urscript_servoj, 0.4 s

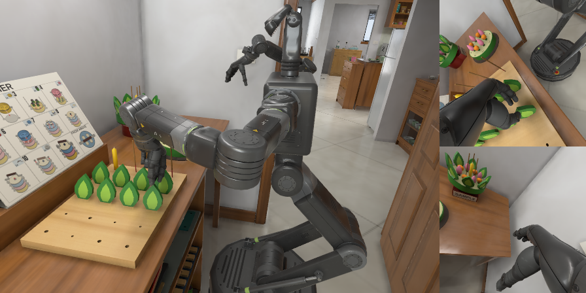R joints 78 109 -37 136 92 -89 52, 282 -412 273, 1 0 -100, 93 -37 0, 96, tips 15 -12 123, 21 106 124, 4 106 125, -13 107 122, -28 104 102. L joints 84 83 -75 109 109 -85 -61, 361 385 113, -1 27 -96, -6 96 27, 20, tips 15 -29 125, 24 -65 125, 6 -64 125, -10 -40 66, -22 -39 60. Torso joints 250. Base. Camera 25 1026 536, 20 -89 -40, -97 -24 5
servoj([1.3696, 1.9089, -0.6416, 2.3776, 1.6126, -1.5486, 0.9013]) # right
rq_move(0) # right
set_thumb([0.015, -0.012, 0.123]) # right
set_index([0.021, 0.106, 0.124]) # right
set_middle([0.004, 0.106, 0.125]) # right
set_ring([-0.013, 0.107, 0.122]) # right
set_little([-0.028, 0.104, 0.102]) # right
servoj([1.4741, 1.4450, -1.3086, 1.8939, 1.8981, -1.4770, -1.0618]) # left
rq_move(202) # left
set_thumb([0.015, -0.029, 0.125]) # left
set_index([0.024, -0.065, 0.125]) # left
set_middle([0.006, -0.064, 0.125]) # left
set_ring([-0.010, -0.040, 0.066]) # left
set_little([-0.022, -0.039, 0.060]) # left
set_torso([0.250])
set_base([0.000, 0.000, 0.0000])

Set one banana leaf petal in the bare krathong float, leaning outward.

servoj([1.4012, 1.4592, -1.3445, 1.8713, 1.8677, -1.3969, -1.1192]) # left
rq_move(227) # left
set_thumb([0.015, -0.035, 0.125]) # left
set_index([0.024, -0.060, 0.125]) # left
set_middle([0.007, -0.059, 0.125]) # left
set_ring([-0.010, -0.041, 0.066]) # left
set_little([-0.022, -0.040, 0.059]) # left
